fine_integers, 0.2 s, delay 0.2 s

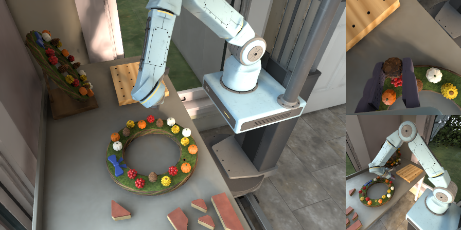R 450 76 126, -34 -59 -74, -86 50 -1, 26. Base. Camera 644 758 724, -25 -68 -69, -94 34 0
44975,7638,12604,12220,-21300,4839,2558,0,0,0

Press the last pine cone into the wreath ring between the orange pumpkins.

43534,18879,11859,12225,-21295,4807,0,4,7,0
